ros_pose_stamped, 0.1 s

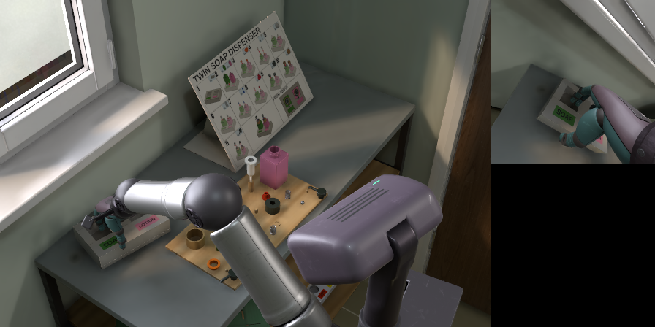R 667 -178 77, 0 0 -100, 91 -42 0, 67, tips 15 6 124, 24 88 125, 7 88 125, -10 40 66, -21 39 60. Base. Camera -155 716 1354, 34 -66 -67, -89 -45 -1
pose: {position: {x: 0.6667, y: -0.1777, z: 0.0767}, orientation: {x: -0.842, y: -0.539, z: 0.000, w: 0.000}}
gripper: {position: 0.0673}
thumb: {thumb_x: 0.0150, thumb_y: 0.0057, thumb_z: 0.1244}
index: {index_x: 0.0237, index_y: 0.0881, index_z: 0.1254}
middle: {middle_x: 0.0067, middle_y: 0.0881, middle_z: 0.1253}
ring: {ring_x: -0.0098, ring_y: 0.0400, ring_z: 0.0664}
little: {little_x: -0.0207, little_y: 0.0392, little_z: 0.0596}
base: {forward: 0.0000, left: 0.0000, turn_left: 0.000}

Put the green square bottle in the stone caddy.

pose: {position: {x: 0.6697, y: -0.1775, z: 0.0661}, orientation: {x: -0.842, y: -0.539, z: 0.000, w: 0.000}}
gripper: {position: 0.0641}
thumb: {thumb_x: 0.0150, thumb_y: 0.0098, thumb_z: 0.1244}
index: {index_x: 0.0237, index_y: 0.0861, index_z: 0.1254}
middle: {middle_x: 0.0067, middle_y: 0.0861, middle_z: 0.1253}
ring: {ring_x: -0.0098, ring_y: 0.0400, ring_z: 0.0654}
little: {little_x: -0.0203, little_y: 0.0391, little_z: 0.0597}
